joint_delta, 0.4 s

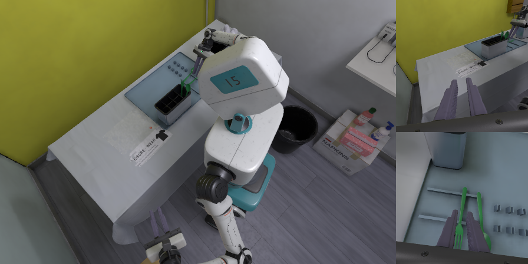R joints 81 62 -102 50 -48 74 -100, 513 -461 815, 12 51 -85, 97 -22 0, 20. L joints -45 23 96 130 -52 97 -45, 206 399 1047, 73 -53 -44, -59 -81 0, 20. Torso joints 333. Base. Camera -19 447 1990, 24 -40 -88, -88 -48 -1

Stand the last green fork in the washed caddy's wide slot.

R488492501492502491496500 B500500500
